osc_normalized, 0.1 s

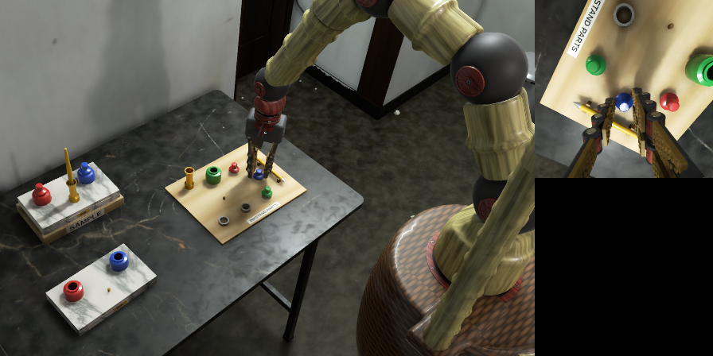R 614 33 794, 1 0 -100, 79 61 1, 25. Base. Camera -181 818 1899, 49 -50 -71, -63 -77 11

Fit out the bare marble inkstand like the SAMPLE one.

[0.000, 0.000, 0.000, 0.000, 0.000, 0.000, 0.91, 0.000, 0.000, 0.000]
